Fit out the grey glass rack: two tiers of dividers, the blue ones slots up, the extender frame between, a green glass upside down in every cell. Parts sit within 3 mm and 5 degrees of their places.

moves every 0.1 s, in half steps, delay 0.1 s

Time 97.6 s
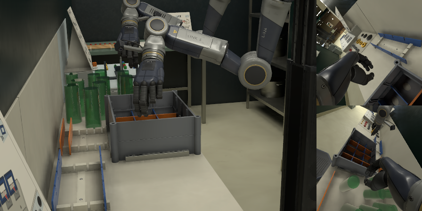C515 R470564633500600496494496400011t516534624i524560625m506561625r490540566l479539559e533551655 L483577522498600491521509597009t515463623i523439625m506440624r490460565l479460558e563556547

R470500586506524501500 L477500459500536500500t499507502r500500501l500500502
R476500573506522501500 L479500457500536502500l500500502
R483504556504516499500 L479500459500534502500
R490512536504510499500 L479500459500534502500
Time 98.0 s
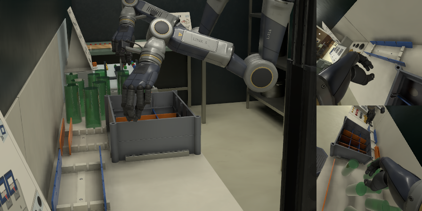C515 R464564651500600499477499403015t515532624i524561625m506562625r490540567l478539560e531548660 L477577513497600492546509588014t515468624i523439626m506439625r490460566l478461559e565557544

R497516517 L479500459500536502500
R501510504 L479498457500536502500
L479498457500536500500
L479500459500536500500
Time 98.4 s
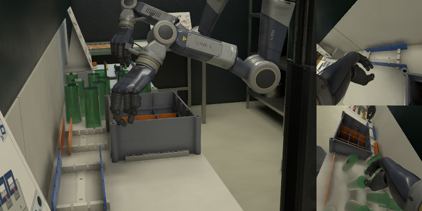C515 R462567655500600500474500403015t515532624i524561625m506562625r490540567l478539560e531548662 L472577505494600494568508573015t515468624i523438626m506439625r490460566l478461559e565557541

L477500459500534502500
L479500459500534502500
L479504459500536502500
L479510459500536502500
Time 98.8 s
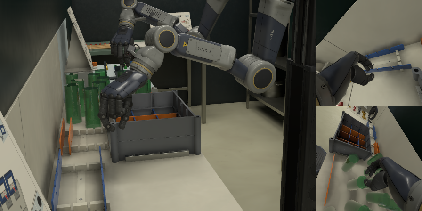C515 R462567655500600500474500403015t515532624i524561625m506562625r490540567l478539560e531548662 L466577496493600496585508552015t515468624i523438626m506439625r490460566l478461559e561556539

L479516457498534500500
L479526459498534500500
L480538463500532502500
L485554470500526502500
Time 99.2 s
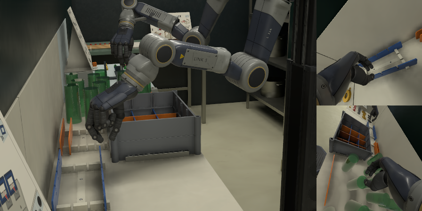C515 R462567654500600500474500403015t515532624i524561625m506562625r490540567l478539560e531548662 L461582487492600497595508529015t515468624i523438626m506439625r490460566l478461559e554554535

L490562477500518502500
L496554488498510500500
L501536496498504500500
L504516501
